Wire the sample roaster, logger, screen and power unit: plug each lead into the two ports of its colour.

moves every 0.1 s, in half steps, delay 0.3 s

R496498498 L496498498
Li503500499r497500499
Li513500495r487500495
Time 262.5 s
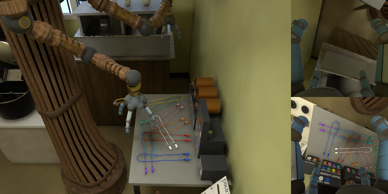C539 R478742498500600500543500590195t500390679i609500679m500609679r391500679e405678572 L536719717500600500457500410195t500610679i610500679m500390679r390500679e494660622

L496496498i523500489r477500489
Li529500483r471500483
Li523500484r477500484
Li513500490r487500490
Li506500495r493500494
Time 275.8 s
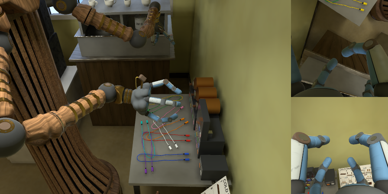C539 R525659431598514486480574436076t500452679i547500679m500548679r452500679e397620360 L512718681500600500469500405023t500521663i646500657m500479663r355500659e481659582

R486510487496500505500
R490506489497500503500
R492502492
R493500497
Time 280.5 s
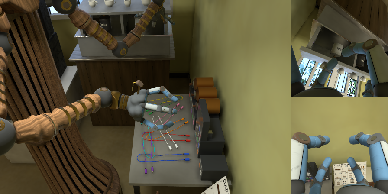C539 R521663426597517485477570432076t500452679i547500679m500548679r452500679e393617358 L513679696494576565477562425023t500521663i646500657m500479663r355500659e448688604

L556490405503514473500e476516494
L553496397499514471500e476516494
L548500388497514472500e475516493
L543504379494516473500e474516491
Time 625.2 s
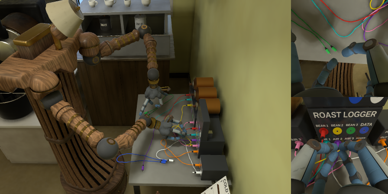C539 R552804519591541492465564432009t500480676i516495676m502509676r485495676e443735439 L505796584500600500574500432023t500521662i644500659m500479663r354500657e488693682

Rt500524482i465502469m500464466r535501469
Rt500518487i471502477m500470475r528501477
Rt500513491i478501484m501477482r521500484
Rt500507495i486501491m500485489r514500491
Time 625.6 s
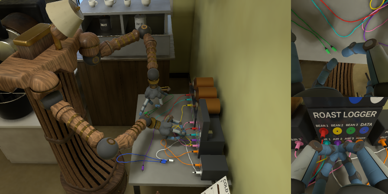C539 R552804519591541492465564432000t500485674i511494674m502504674r490496673e443735439 L505796584500600500574500432023t500521662i644500659m500479663r354500657e488693682

Rt500502498i494501496m500493495r506499496
Rt500496501i502501501m499502501r498500501
Rt500495503i505501503m499505503r495500503
Rt500496502m499504502
Rt500504499i495501498m499496497r504500498
Rt500521488i472501480m499472479r527501480
R494498499t500521487i471502479m500471478r529502479 L496490498
R481496503501496498500t500500496i495500493m500497494r505501493 L496470498
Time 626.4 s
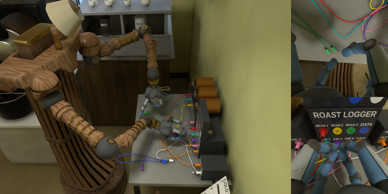C539 R552804519591541492465564432008t500480677i516494676m501508676r486495676e443735439 L505796584500600500574500432023t500521662i644500659m500479663r354500657e488693682

R462492508500490496500t500475503i526500504m500532505r473500504 L498446499e494470504
R436488512501482492500t500464505i541500506m501547506r458500506 L498422499e489456504
R417484516503476488500i537502507m500544507r462502507 L500410496500498500500e488450502
R405484518503474488500t500486502i521503503m500525503r479502503 L510414487500494500500e494452489
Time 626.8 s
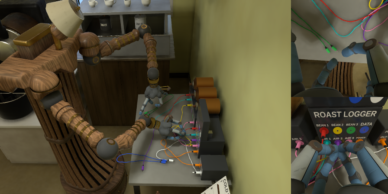C539 R551804519591541493466565432000t500485674i511494673m501504673r490495673e442735438 L504793584500600500574500432023t500521662i644500659m500479663r354500657e488692682

R403482519503472488500t500497500i506503500m500509500r494503500 L528430471502488501500
R402484521503470488500i501502500m500501500 L549458452501476503500
R404484522503470488500t500501500i499502500 L565482436499464502500e540502432
R404484522504472486500r501501500 L572496429500456500500e543502421
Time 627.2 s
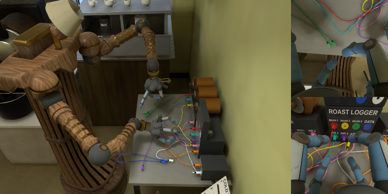C539 R534800523594534508481567428079t500450679i549496679m501549679r451496679e433735428 L506776583501600500575499434023t500521662i644500659m500479663r354500657e485681682

R404484522504472486500t500501500m499499500 L573506427501450498500e544508414
R406484520503472488500r501501500 L573522427501446498500e543520412
R420486520502476490500i499501500m499499500 L573542427499444497500e541532411
R443490515501482492500m500499500 L575560428499448497500e539548410
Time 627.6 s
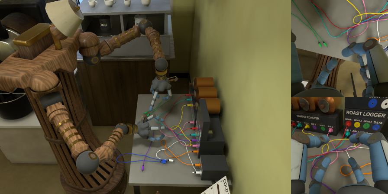C539 R514796528592525528503569428079t500451679i549499679m501550679r450498679e420736417 L519770570499600500589501454023t500521662i644500659m500479663r354500657e492679669

R468494508t500501500m500498500r501501500 L573576431499458497500e536562411
R487498505501494498500m500499500 L566596439499470497500e529568417
L548602453500480496500
L524586475
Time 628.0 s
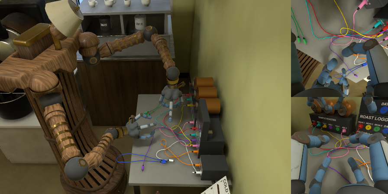C539 R497793532588518544520569431078t500451679i549499679m500549679r451499679e409736411 L536778554498600500600502494023t500521662i644500659m500479663r354500657e501685650

R497498501500500500500 L505556493
L498526504
L497506503
hold
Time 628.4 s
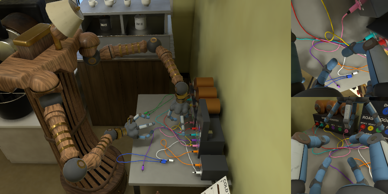C539 R495793533587517546522570432076t500452679i548500679m500548679r452500679e408736410 L547798544498600501599501510023t500521662i644500659m500479663r354500657e506699636

hold
hold
hold
R500498504 L498498504
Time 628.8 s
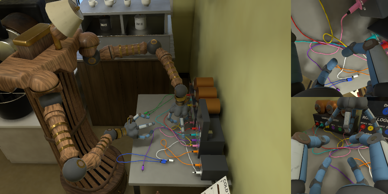C539 R495793533587517546522570432076t500452679i548500679m500548679r452500679e408736410 L547802544500600500600500510023t500521662i644500659m500479663r354500657e506701636

hold
hold
L497500501
hold
Lt500502501m500498500
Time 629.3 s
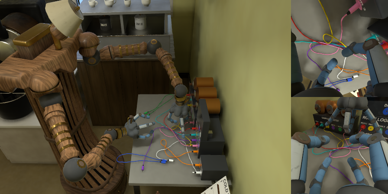C539 R495793533587517546522570432076t500452679i548500679m500548679r452500679e408736410 L547802544500600500600500510023t500521662i644500659m500479663r354500657e506701636

L502506505m500497500
L505518509t500502500e501510494
L508538512e502522494
Re496504500 L509552515e502536494
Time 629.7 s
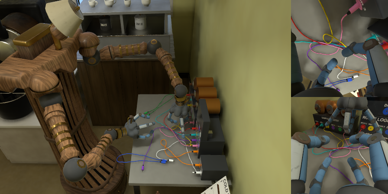C539 R495793533587517546522570432076t500452679i548500679m500548679r452500679e408736410 L547802544500600500600500510023t500522663i644500659m500479663r354500657e506701636

L506552511500498500500e502536494
L499544506e501536494
L499526502e501518492
L497522501
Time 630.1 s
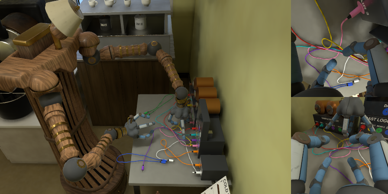C539 R495793533587517546522570432076t500452679i548500679m500548679r452500679e408736410 L549810546500600500600500510028t500524663i644500659m500476663r354500657e506705636

L499512502
L499506502
hold
L497500501
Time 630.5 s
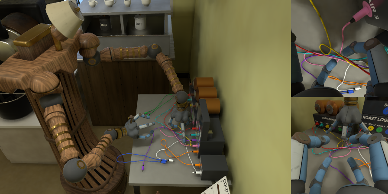C539 R495793533587518546522570432076t500452679i548500679m500548679r452500679e408737410 L549818547500600500599500510028t500524663i644500659m500476663r354500657e507710635

hold
hold
Lt500499500i502500498m500502500
Lt500495500m500505500
Lm500505500
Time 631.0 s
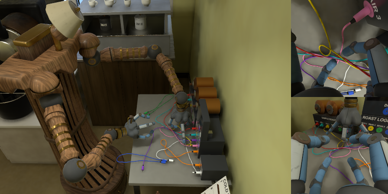C539 R495793533587517546522570432076t500452679i548500679m500548679r452500679e408737410 L549819547500600500599500510028t500524663i644500659m500476663r354500657e507711635

Lt500495500m500505500
Lt500495500m500505500
Lt500495500m500505500
Lt500495500m500506499
Lt500495500m500506499
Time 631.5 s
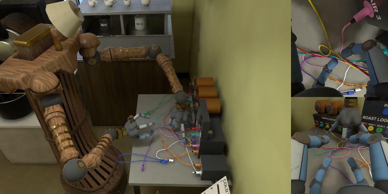C539 R495793533587517546522570432076t500452679i548500679m500548679r452500679e408737410 L549819547500600500599500510017t500518663i643500660m500481663r354500657e507711635

Lt500495500m500505500
Lt500495500m500505500
Lt500495500m500505500
L497496501t500495500m500506501
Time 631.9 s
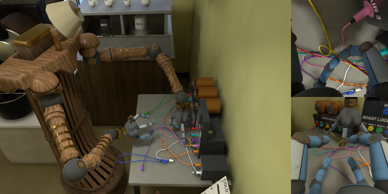C539 R495793533587517546522570432076t500452679i548500679m500548679r452500679e408737410 L549819547500600500599500510004t500511663i643500660m500488663r354500657e507711635

L497492501t500495500m500507501
L497482501t500494500m500508499
L497474501t500490491i501500499m500516487r503500503
L495462502t500480480i498500502m500531471r506500505
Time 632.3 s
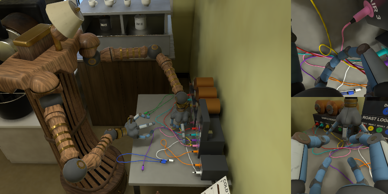C539 R495793533587517546522570432076t500452679i548500679m500548679r452500679e408737410 L549818547500600500599500510000t500508665i643500660m500491666r354500657e507710635

L495452502t500472469i494500505m500541452r508500506
L495436502t500472469i492500506r508500506e498468506
L495424502i492500506r508500506e497454503
L493418501i494500504r508500505e495456507
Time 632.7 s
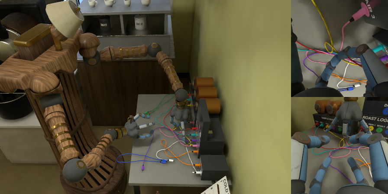C539 R495793533587517546522570432076t500452679i548500679m500548679r452500679e408737410 L549812547500600500599500510000t500507666i641500662m500493667r358500660e506708636

L492418503i498500501r508500505e495462507
L487420510r508500505e493460510
L484422517i502500498r508500504e490458518
L473434532r507500504e486460533
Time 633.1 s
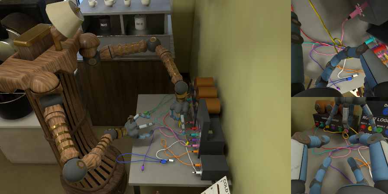C539 R495793533587517546522570432076t500452679i548500679m500548679r452500679e408737410 L548796547500600500599500510000t500507665i628500672m500493667r368500668e505698639

L463452550r507500504e483470549
L457466560e479478563
L454476565r505500503e477478564
L452484566r505500503e474478561
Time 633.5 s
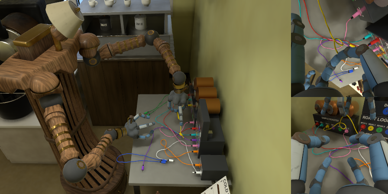C539 R495793533587517546522570432076t500452679i548500679m500548679r452500679e408737410 L543781552500600500599500510000t500507665i623500675m500493667r377500673e503688645

L448488565i506500496e473486562
L445494561e472490560
L443500561e471490557
L442506560e470492555
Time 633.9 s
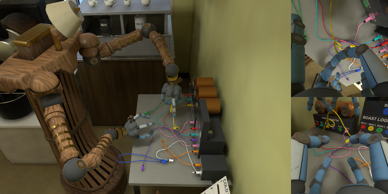C539 R495793533587517546522570432076t500452679i548500679m500548679r452500679e408737410 L533776566501600500599499510000t500507665i623500675m500493667r383500676e497681660

L442506558e469492552
L441508555e470496550
L443508552e469496546
L457506540
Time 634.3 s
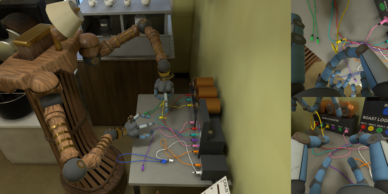C539 R495793533587517546522570432076t500452679i548500679m500548679r452500679e408737410 L521777579501600500599499510000t500507665i624500674m500493667r384500677e489678673

L472504525
L486500512
hold
hold
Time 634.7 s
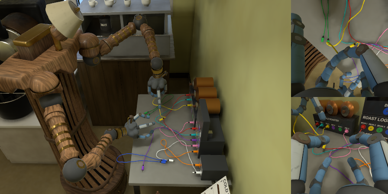C539 R495793533587517546522570432076t500452679i548500679m500548679r452500679e408737410 L511778589501600500599500510000t500507665i624500674m500493667r384500677e482676684

hold
L496498500
hold
hold
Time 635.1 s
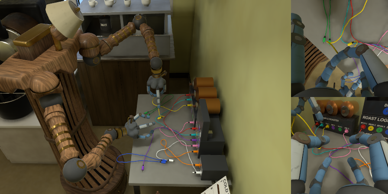C539 R495793533587518546522570432076t500452679i548500679m500548679r452500679e408737410 L510778590500600500599500510000t500507665i624500674m500493667r384500677e481676686

hold
hold
hold
hold
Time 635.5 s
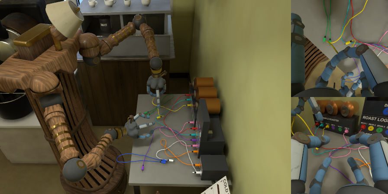C539 R495793533587517546522570432076t500452679i548500679m500548679r452500679e408737410 L509778590500600500599500510000t500507665i624500674m500493667r384500677e481676686

hold
hold
hold
hold
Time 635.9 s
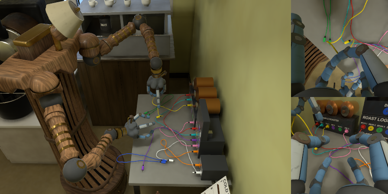C539 R495793533587517546522570432076t500452679i548500679m500548679r452500679e408737410 L510778590500600500599500510000t500507665i624500674m500493667r384500677e481676686

hold
hold
hold
hold
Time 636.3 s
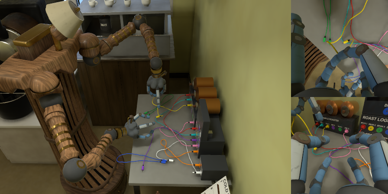C539 R495793533587517546522570432076t500452679i548500679m500548679r452500679e408737410 L510778590500600500599500510000t500507665i624500674m500493667r384500677e481676686

hold
hold
hold
hold
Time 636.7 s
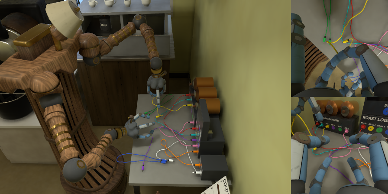C539 R495793533587517546522570432076t500452679i548500679m500548679r452500679e408737410 L510778590500600500599500510000t500507665i624500674m500493667r384500677e481676686

hold
L492500494500498500500
L484500487500494500500
L472502475500486500500
L463502464500478500500e519492471
L455504459500472500500e522490464
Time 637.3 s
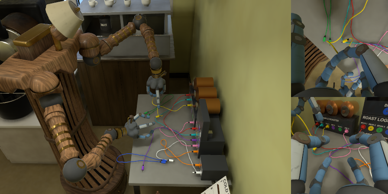C539 R495793533587517546522570432076t500452679i548500679m500548679r452500679e408737410 L509779590500600500599500512000t500507665i624500674m500493667r384500677e481676685

L453504458500468500500e526516470
L453504458500464500500e529540478
L455504459498462499500
L453506458499460502500
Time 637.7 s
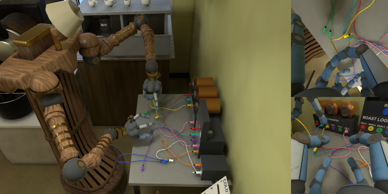C539 R495793533587517546522570432076t500452679i548500679m500548679r452500679e408737410 L501780582500600500596500529000t500507665i624500674m500493667r384500677e484675680

L455510459499460502500
L465526474500464500500
L477542492500466500500e515518480
L485546515499470502500e504520500
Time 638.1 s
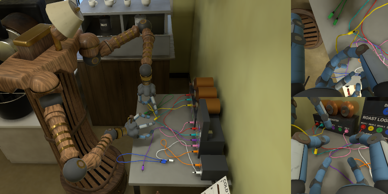C539 R495793533587518546522570432076t500452679i548500679m500548679r452500679e408737410 L491781573500600500583501556000t500506665i624500674m500493667r384500677e490679673

L488544534499476502500
L488542543498486499500
L489542545
L488542543
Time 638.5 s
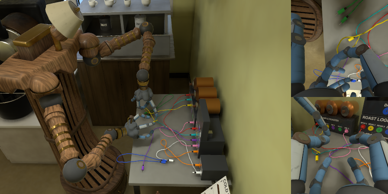C539 R495793533587517546522570432076t500452679i548500679m500548679r452500679e408737410 L487790572499600500567501575000t500506665i624500674m500493667r384500677e493682669

L489542541
L490546539503498499500e492522523
L491548535e495524517
L493550532500500500500e494530515
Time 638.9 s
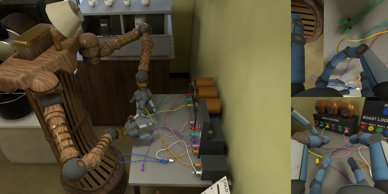C539 R495793533587517546522570432076t500452679i548500679m500548679r452500679e408737410 L485800582500600499564501577000t500506665i624500674m500493667r384500677e490688677

L494552528
L493550525
L493546525
L494534519
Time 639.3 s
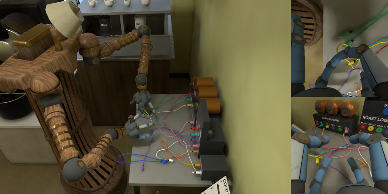C539 R495793533587518546522570432076t500452679i548500679m500548679r452500679e408737410 L483811589499600500563501578000t500506665i624500674m500493667r384500677e488694682

L497520512
L498508504
L497502501
hold
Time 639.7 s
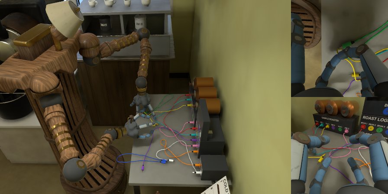C539 R495793533587518546522570432076t500452679i548500679m500548679r452500679e408737410 L482820594499600499563501578000t500506665i624500674m500493667r384500677e486701686

hold
L502498510
L507498520
L513498536
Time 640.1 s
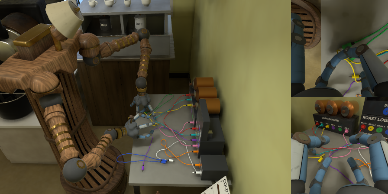C539 R495793533587517546522570432076t500452679i548500679m500548679r452500679e408737410 L482821594500600499563501578000t500506665i624500674m500493667r384500677e486702687

L520498550e473478532
L531500555e471478531
L541502551e476482526
L549506538e484492517
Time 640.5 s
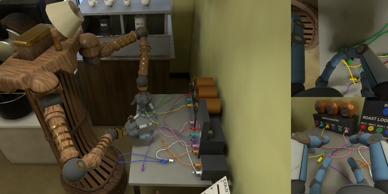C539 R495793533587517546522570432076t500452679i548500679m500548679r452500679e408737410 L485821600499600499563501578000t500507665i624500674m500493667r384500677e483700690

L552506527e496492505
L539506515e502502496
L525502507e504502495
L510500502
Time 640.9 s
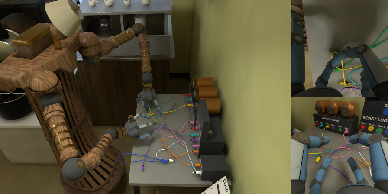C539 R495793533587517546522570432076t500452679i548500679m500548679r452500679e408737410 L494822610499600499563501578000t500507665i624500674m500493667r384500677e477696697

hold
hold
hold
L498498499
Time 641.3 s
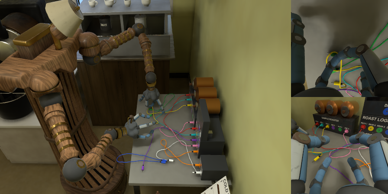C539 R495793533587518546522570432076t500452679i548500679m500548679r452500679e408737410 L500823612499600499563501578000t500507665i624500674m500493667r384500677e477695697

hold
hold
L497498497
hold
hold
